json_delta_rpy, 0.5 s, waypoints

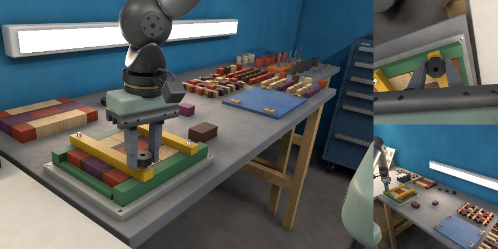R 438 331 83, 0 0 -100, 24 97 0, 32. Base. Camera 100 682 351, 54 -75 -38, -79 -60 7

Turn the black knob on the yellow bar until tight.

{"arm": {"position": {"x": 0.4, "y": -1.6, "z": -0.1}, "rotation": {"roll": 0.0, "pitch": 0.0, "yaw": -68.1}, "grip": 0.00}}
